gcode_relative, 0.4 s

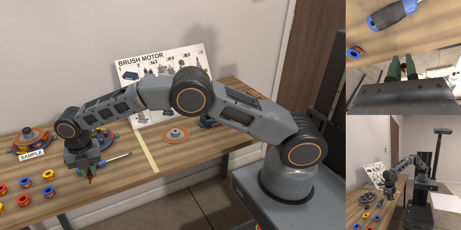R 601 -255 72, -1 1 -100, -100 8 1, 15. Base. Camera 524 360 634, -27 -79 -56, -93 36 -6

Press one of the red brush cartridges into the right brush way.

G91 G1 X0.4 Y1.6 Z0.4 A0.0 B0.0 C0.0 S0.3
M100 (base) -1.0 0.0 0.0
